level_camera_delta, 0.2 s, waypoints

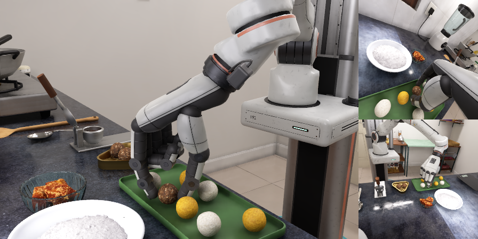R -17 279 560, 1 100 -1, -96 1 27, 16, tips 21 40 177, 22 94 178, 9 61 105, -14 57 94, -31 56 85. Camera 309, 0 28 96, 100 0 0

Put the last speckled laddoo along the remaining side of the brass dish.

R500500501500500500498t500502500i500496500m500500500r500501499l500500500
